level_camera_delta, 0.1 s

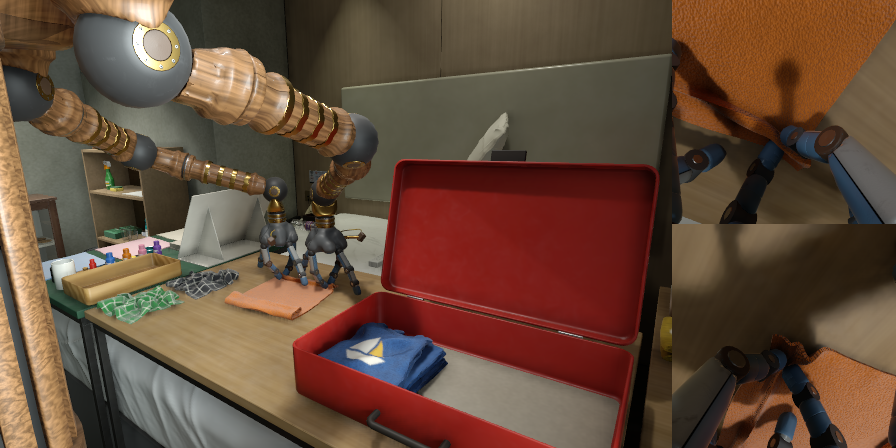R -45 481 1259, 0 100 0, -74 0 -67, 2, tips 0 -10 178, 130 0 169, 0 11 179, -130 0 169. L -202 481 1353, 0 100 0, -74 0 -67, 2, tips 0 9 179, 126 0 172, 0 -13 179, -127 0 172. Base. Camera 502, -1 23 97, 100 4 0

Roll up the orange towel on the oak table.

R500503500500500500499t500514491i493500504m500478486r508500504 L499503500500500500498t500484490i493500504m499523486r508500504 B500500500
